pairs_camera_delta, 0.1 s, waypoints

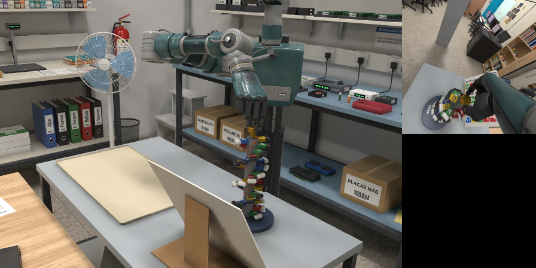R 137 -24 1053, -2 95 33, 30 32 -90, 12, tips 12 28 124, 17 65 125, 7 44 69, -10 42 62, -22 41 56. Base. Camera 1457, 2 -94 -33

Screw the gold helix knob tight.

position x=+0 y=-1 z=+0 rotation rx=+0.1 ry=+0.0 rz=+0.1 grip=-12 thumb thumb_x=+7 thumb_y=+15 thumb_z=-5 index index_x=+1 index_y=-14 index_z=-4 middle middle_x=+0 middle_y=+0 middle_z=-1 ring ring_x=+0 ring_y=+0 ring_z=-1 little little_x=+0 little_y=+0 little_z=+0 | base forward=+0 left=+0 turn_left=+0.0
